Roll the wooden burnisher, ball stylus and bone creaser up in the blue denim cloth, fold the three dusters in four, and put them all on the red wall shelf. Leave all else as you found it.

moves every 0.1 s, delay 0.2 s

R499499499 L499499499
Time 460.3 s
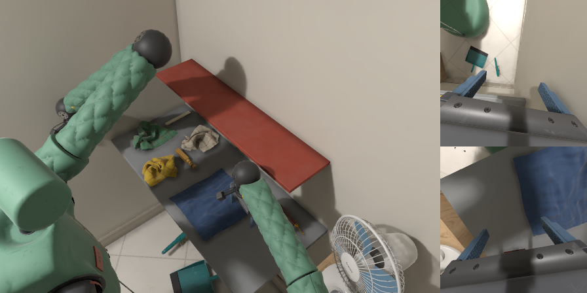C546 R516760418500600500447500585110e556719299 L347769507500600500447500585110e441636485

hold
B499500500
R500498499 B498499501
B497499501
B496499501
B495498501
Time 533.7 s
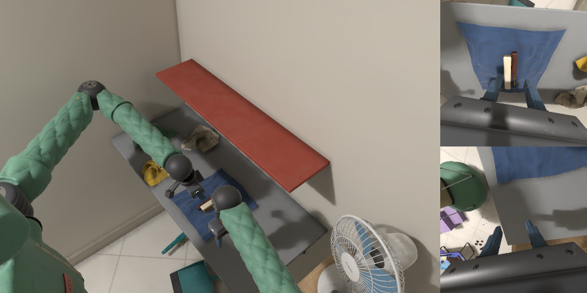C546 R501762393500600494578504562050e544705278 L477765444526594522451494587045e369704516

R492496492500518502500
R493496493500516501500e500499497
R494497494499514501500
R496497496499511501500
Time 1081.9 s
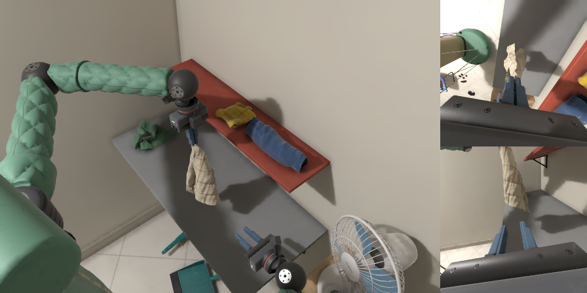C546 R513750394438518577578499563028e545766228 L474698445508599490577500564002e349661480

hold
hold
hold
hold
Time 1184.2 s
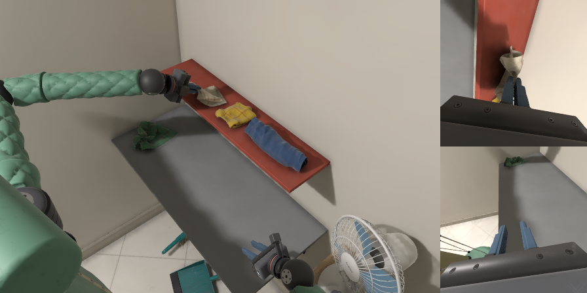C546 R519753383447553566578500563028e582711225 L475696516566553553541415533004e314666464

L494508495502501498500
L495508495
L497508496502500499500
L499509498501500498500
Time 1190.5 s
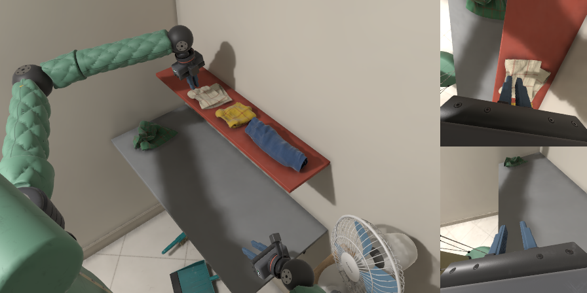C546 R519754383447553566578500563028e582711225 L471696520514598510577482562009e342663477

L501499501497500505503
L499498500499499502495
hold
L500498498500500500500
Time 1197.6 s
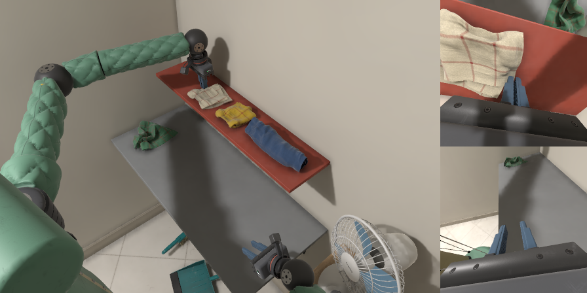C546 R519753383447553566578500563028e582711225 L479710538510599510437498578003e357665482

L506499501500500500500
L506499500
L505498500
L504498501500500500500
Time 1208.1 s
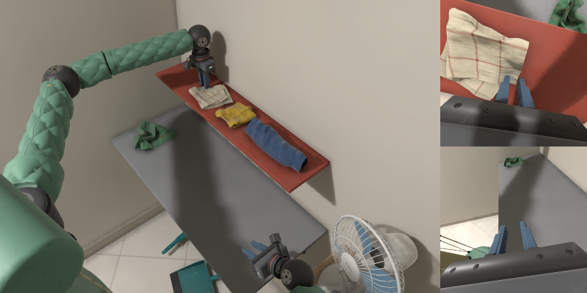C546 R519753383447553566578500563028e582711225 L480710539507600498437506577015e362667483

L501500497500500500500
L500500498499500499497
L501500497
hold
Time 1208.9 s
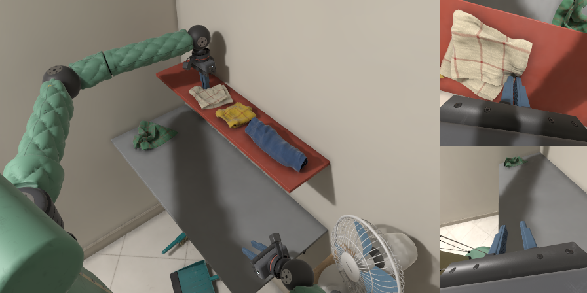C546 R519753383447553566578500563028e582711225 L480710538509599496437509577000e362667483

L501500497
L501500497
hold
hold
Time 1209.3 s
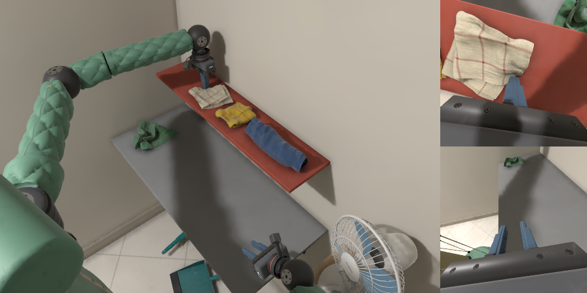C546 R519753383447553566578500563028e582711225 L481710537510599495437511577000e362667483

hold
L500499498
L500498498
L500495498502500501500
L500491498504500502528
L500488498505501502500
L499488498505501503500
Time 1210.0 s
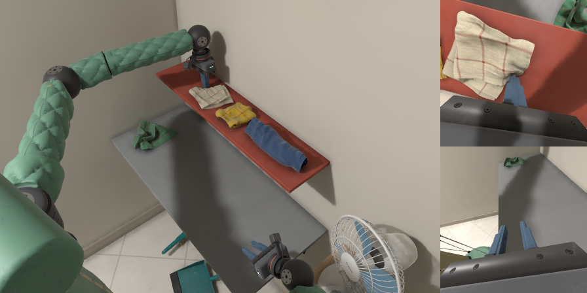C546 R519754383447553566578500563028e582711225 L481710537510599495437510577000e362667483

L498492498
L499495498502500502500
L499497499
L500497499
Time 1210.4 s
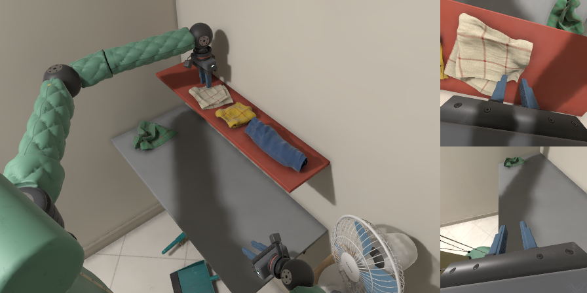C546 R519753383447553566578500563028e582711225 L481707537506600501438503578028e363666483

hold
hold
hold
L499499498
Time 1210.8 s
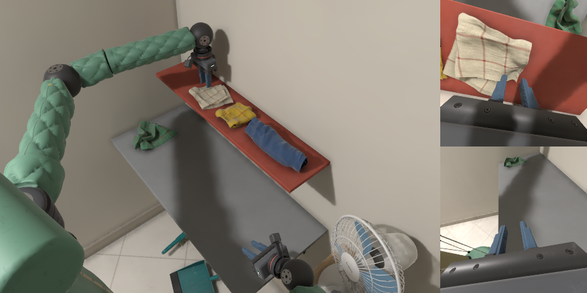C546 R519753383447553566578500563028e582711225 L481706537505600502438501578028e363666483

L499501499499499499500
L499503499
L499502499499500499500
L499501499
hold
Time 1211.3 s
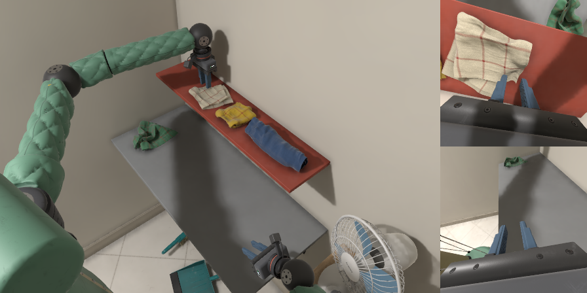C546 R519753383447553566578500563028e582711225 L480708537506600501437503578028e363666483

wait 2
L499499498
L499501498
L500502498
L500503499
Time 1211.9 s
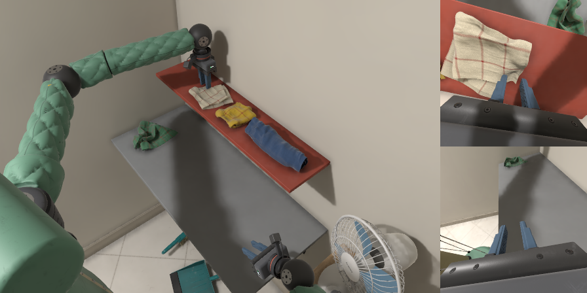C546 R519753383447553566578500563028e582711225 L480708537506600501437503578028e362666483

L500503499
L499503498
L499498498
hold
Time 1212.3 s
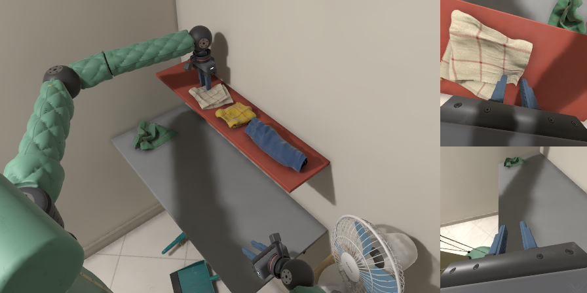C546 R519753383447553566578500563028e582711225 L480710538506600501437504578028e362667483

hold
hold
hold
hold
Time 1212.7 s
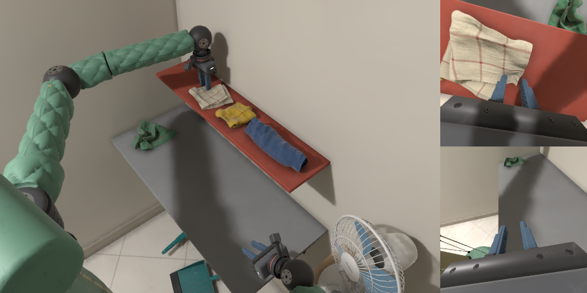C546 R519754383447553566578500563028e582711225 L480710538506600500437504578028e362667483

hold
L500499499
L500500499
hold
L500500498500500500497
hold
L500501497500500499494
L500501497
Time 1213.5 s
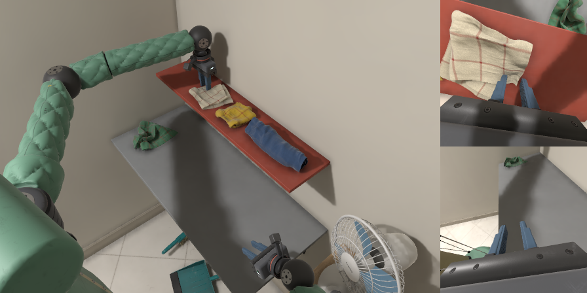C546 R519753383447553566578500563028e582711225 L480710537506600500437504578026e363667483

L500500497500500500497
L501500497
L501501497500500500497
hold
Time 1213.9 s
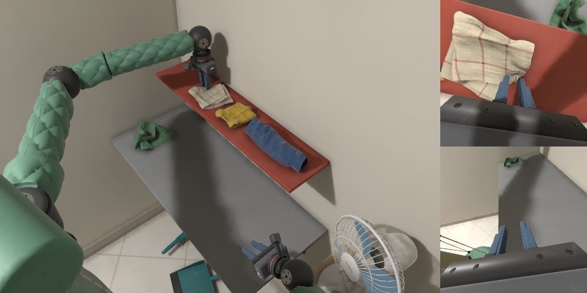C546 R519753383447553566578500563028e582711225 L481710537507600500437505578019e362667483

L501500497500500500497
hold
L501501497500500499500
hold
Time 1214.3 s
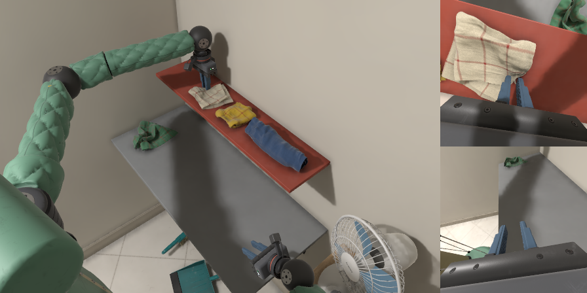C546 R519753383447553566578500563028e582711225 L481710537507600499437505578013e363667483

hold
hold
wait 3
L500500497
L501500497500500500497
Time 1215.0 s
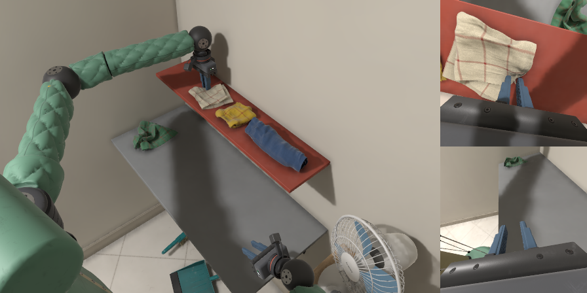C546 R519753383447553566578500563028e582711225 L481710536508600499437506578013e362667483

hold
L501500497499500500495
hold
L501501497500500500497
L501501497500500499500
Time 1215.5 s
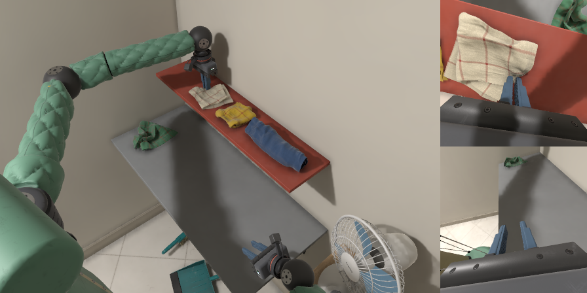C546 R519753383447553566578500563028e582711225 L482710536508600499437506578006e363667483

L501500497
L501500497
hold
L501501497
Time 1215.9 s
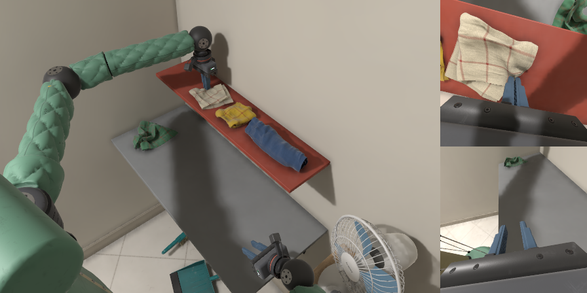C546 R519753383447553566578500563028e582711225 L482710536509600498437507578002e362667483

hold
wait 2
L500499498
L500497497499501499500
L501493497500502497500
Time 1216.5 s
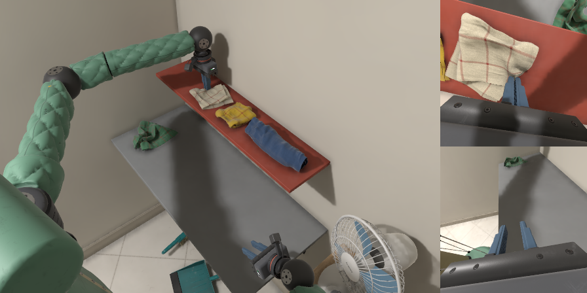C546 R519753383447553566578500563028e582711225 L482710535509600498437507578002e363668483

L501489497500502496500
L503485497501503495500
L504483497502504494500
L506483496503506493500
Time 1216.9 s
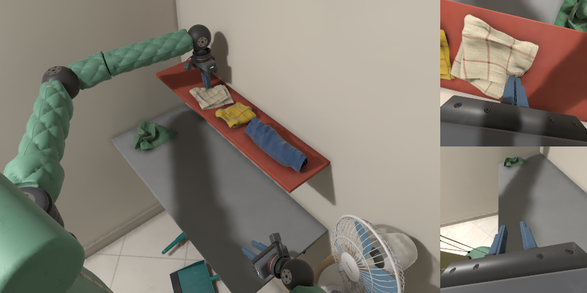C546 R519753383447553566578500563028e582711225 L483707535513599497440510579002e361667483

L508484497503506492500
L509485497503506491500
L507487497503505492500
L505491497502503495500
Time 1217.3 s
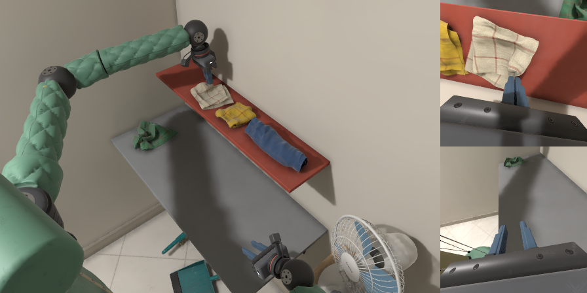C546 R519753383447553566578500563028e582711225 L485701534523597500447512584002e359667482

L503494498501502497500
hold
hold
L499498498
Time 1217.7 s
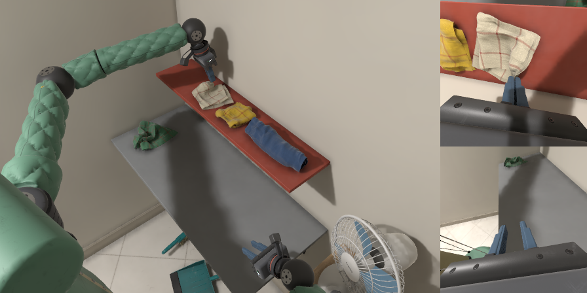C546 R519753383447553566578500563028e582711225 L488699534530596501452514587002e357667482

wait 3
L500498499
L501498499501500498500
L504498499501500496500
L505498499500500494500
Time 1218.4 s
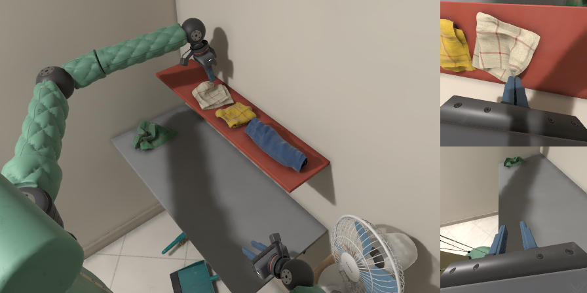C546 R519753383447553566578500563028e582711225 L488699534530595501452514587002e357667482

L507498500500500492500
L507499500500499491500
L508499500500499491500
L508500500500499490500
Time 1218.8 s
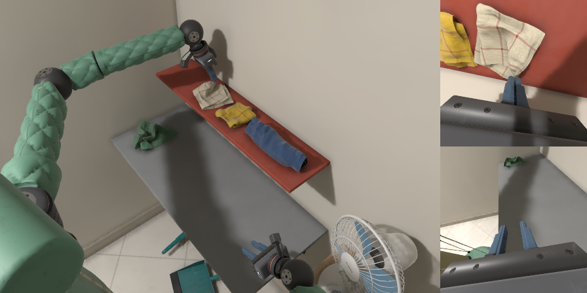C546 R519753383447553566578500563028e582711225 L490699535539592502453518587002e355668481

L507501500500499491500
L506504501499499491500
L505506501499499491500
L505507502499498491500
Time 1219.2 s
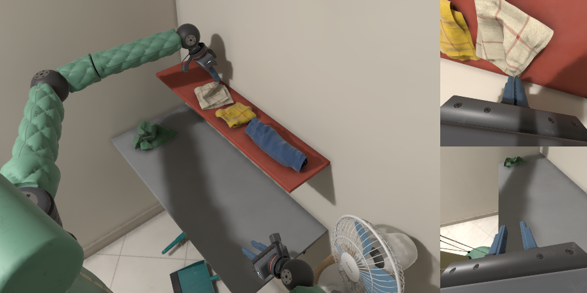C546 R519753383447553566578500563028e582711225 L493700536550587503454524586002e352670481

L504505501499498492500
L504504501498498493500
L503502500499499495500
L502501499
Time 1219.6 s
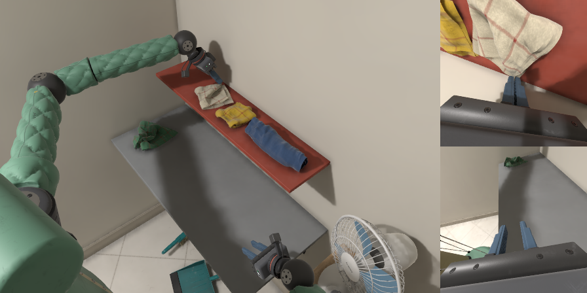C546 R519753383447553566578500563028e582711225 L495703537560580503456531584002e349672480

L500499498500500499500
hold
hold
hold
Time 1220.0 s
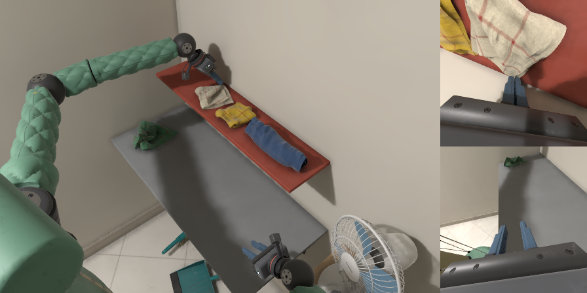C546 R519753383447553566578500563028e582711225 L496704537563578502456533584002e349673479

L500499499499500499500
L500499500e508501502
L499501501497500498500e507499502
L498501501496500497507e507501502
L498501501497500497500
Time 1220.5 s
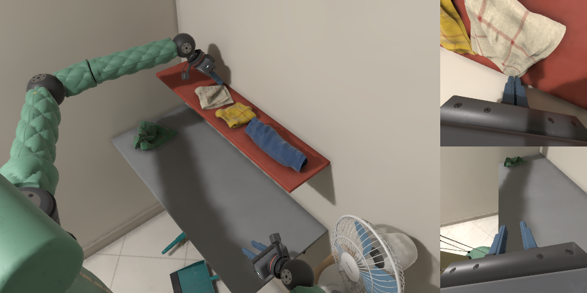C546 R519753383447553566578500563028e582711225 L496705538563577501456534583002e348672479

L499500501498500498513
L498499501
L497498501
L495497502
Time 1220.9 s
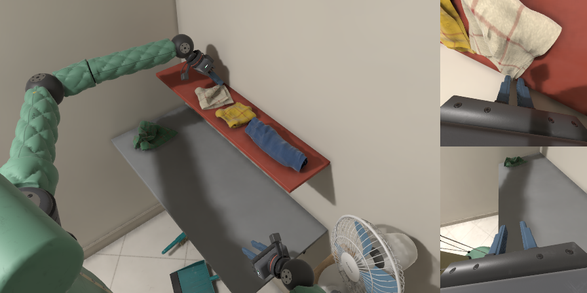C546 R519753383447553566578500563028e582711225 L496706539566575498458539582015e348672479

L493496504
L492495504500499502500
L491495502501499504500
L492494500502500506500
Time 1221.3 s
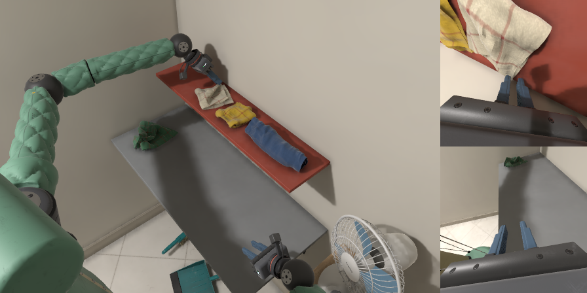C546 R519753383447553566578500563028e582711225 L494706540566575498458540581015e347672479

L492492499502500507500
L492491499503500508500
L492491499503499508500
L492492499502499507500
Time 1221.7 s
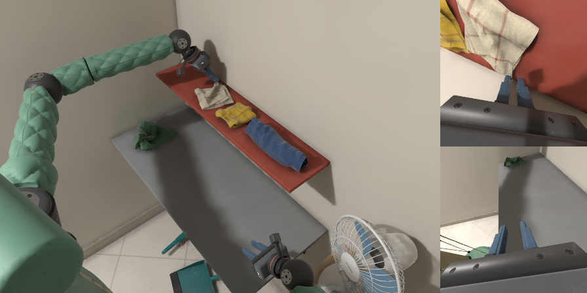C546 R519753383447553566578500563028e582711225 L490704542560580500454535582015e347671479

L493492499502499506500
L494494499502500505500
L497496498
hold
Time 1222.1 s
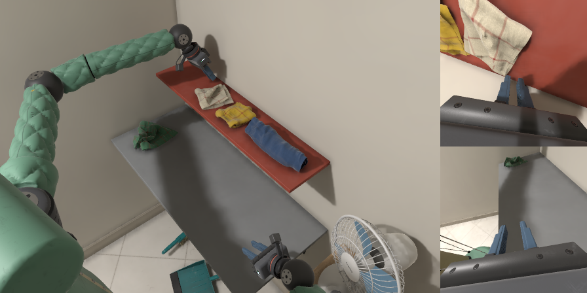C546 R519753383447553566578500563028e582711225 L487701542552585503450528582015e348670479

hold
L500497497500500502500
L500497495500499503511
L501496492501499506500
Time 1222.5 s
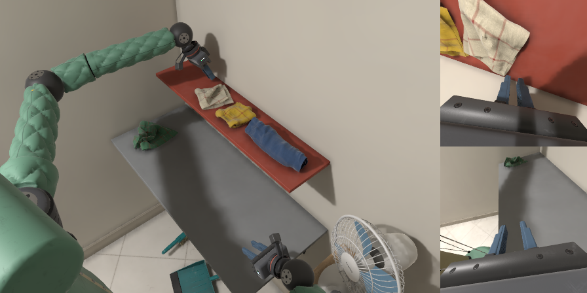C546 R519753383447553566578500563028e582711225 L486701542550587503450526583015e348669479

L502496488501499508522
L504494485501498510500
L504495484501498512509
L504496484501498513500
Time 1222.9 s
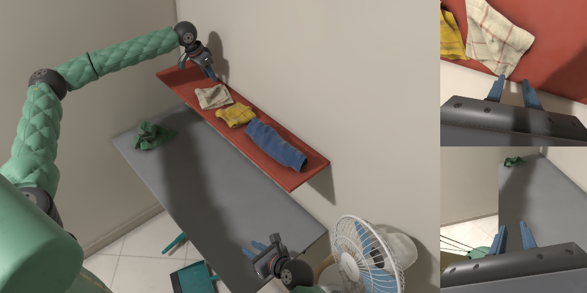C546 R519753383447553566578500563028e582711225 L487700539541591505446520582037e351668480

L505497484501498512506
L506499484501497511500
L506500483501497510504
L506502485501498509500
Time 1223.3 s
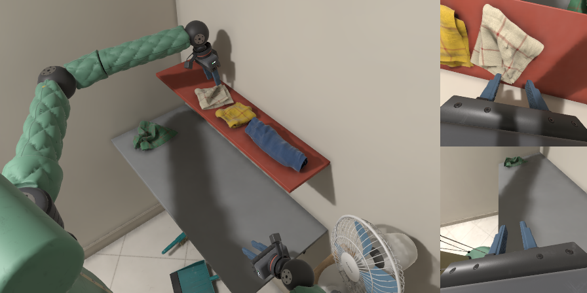C546 R519754383447553566578500563028e582711225 L489699533525597507441510580052e358667482

L506504487500498508500
L504506491500498505500
L502507495
L500508497500500501500
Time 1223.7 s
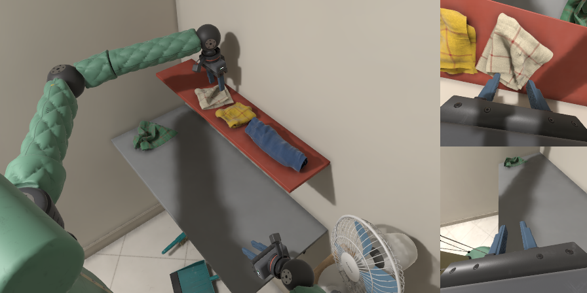C546 R519753383447553566578500563028e582711225 L492701527512599508438502578056e366666483

L500507497
L500504498e507500501
L500501498
hold
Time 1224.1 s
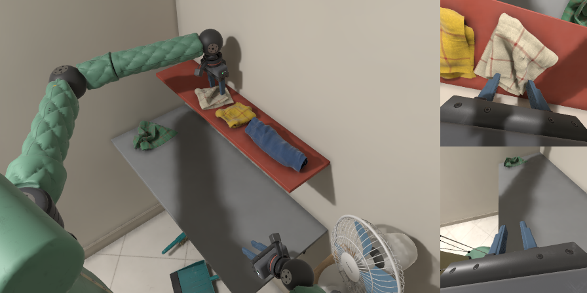C546 R519753383447553566578500563028e582711225 L493705527511599508437501578056e367667483

hold
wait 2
L499500499
L500502498
L500504498
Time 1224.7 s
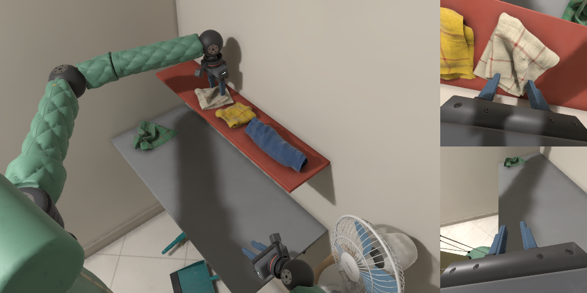C546 R519753383447553566578500563028e582711225 L493706527511599508437501578056e367667483

L500503498
L499503499
L499503499
L499503498
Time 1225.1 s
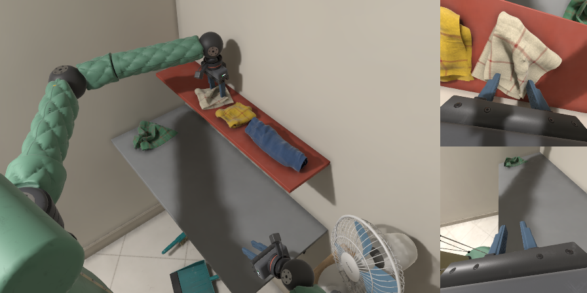C546 R519753383447553566578500563028e582711225 L493708527511599508437501578056e367667483

L500503498
L500498498
hold
hold
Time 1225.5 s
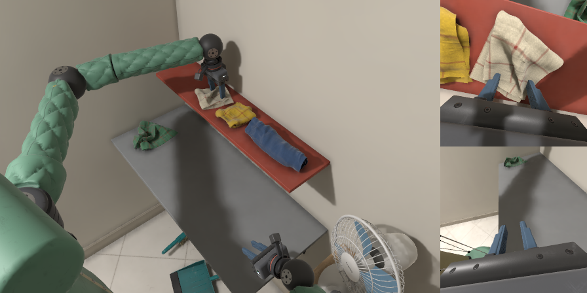C546 R519753383447553566578500563028e582711225 L493709527511599508437501578056e366668483

hold
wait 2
L499498499500500500504
L499499499500500499500
L499499499500500499508
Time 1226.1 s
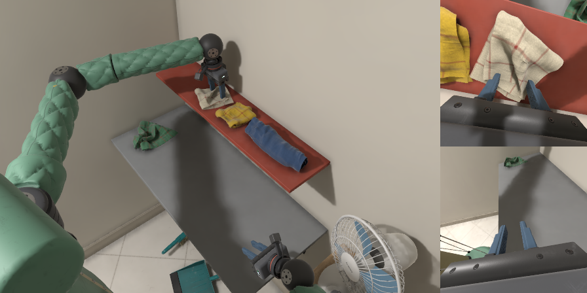C546 R519753383447553566578500563028e582711225 L493709527511599508437501578056e367668483

L498499500
L497499500500500500504
L497499500
L497499500500500500505
